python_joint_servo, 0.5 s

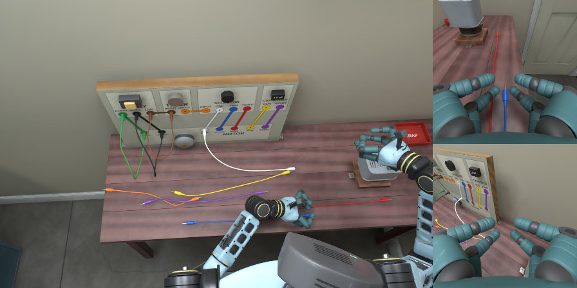R joints 5 44 30 134 76 -79 85, 471 -294 1139, 79 45 -42, 50 -87 0, 25, tips 19 -21 109, 19 21 110, -19 17 131, -19 -17 131. L joints 2 -1 -41 101 51 -61 33, 333 -187 854, 1 -91 -42, -100 -1 0, 25, tips 19 20 109, 19 -21 109, -19 -17 131, -19 16 131. Torso joints 688. Base. Camera 29 167 1996, 46 -3 -89, -6 -100 0
right.servo_j([0.093, 0.770, 0.531, 2.339, 1.323, -1.375, 1.488])
right.gripper.move(0.025)
right.move_thumb(0.019, -0.021, 0.109)
right.move_index(0.019, 0.021, 0.110)
right.move_middle(-0.019, 0.017, 0.131)
right.move_ring(-0.019, -0.017, 0.131)
left.servo_j([0.035, -0.020, -0.712, 1.768, 0.898, -1.064, 0.583])
left.gripper.move(0.025)
left.move_thumb(0.019, 0.020, 0.109)
left.move_index(0.019, -0.021, 0.109)
left.move_middle(-0.019, -0.017, 0.131)
left.move_ring(-0.019, 0.016, 0.131)
torso.move(0.688)
base.move(0.000, 0.000, 0.000)

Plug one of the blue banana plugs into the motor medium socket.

right.move_index(0.019, 0.020, 0.110)
right.move_middle(-0.019, 0.018, 0.131)
left.servo_j([0.022, -0.007, -0.709, 1.758, 0.913, -1.049, 0.557])
left.move_middle(-0.019, -0.018, 0.131)
